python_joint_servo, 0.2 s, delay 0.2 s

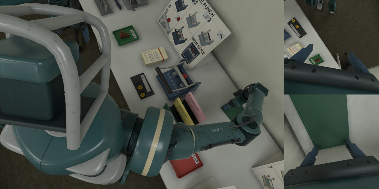R joints 58 63 -83 43 -79 63 -73, 444 -604 824, 6 6 -100, -75 66 0, 84. L joints 101 53 -80 120 106 -103 70, 368 196 1148, 0 0 -100, 0 100 0, 110. Torso joints 466. Base. Camera -34 -181 1745, 37 6 -93, 29 -95 5
right.servo_j([1.009, 1.092, -1.442, 0.744, -1.377, 1.103, -1.271])
right.gripper.move(0.084)
left.servo_j([1.765, 0.917, -1.390, 2.095, 1.846, -1.796, 1.222])
left.gripper.move(0.110)
torso.move(0.466)
base.move(0.000, 0.000, 0.000)

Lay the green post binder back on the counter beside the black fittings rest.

right.servo_j([1.070, 1.168, -1.441, 0.865, -1.418, 1.158, -1.206])
right.gripper.move(0.074)
left.servo_j([1.765, 0.918, -1.390, 2.095, 1.846, -1.796, 1.221])
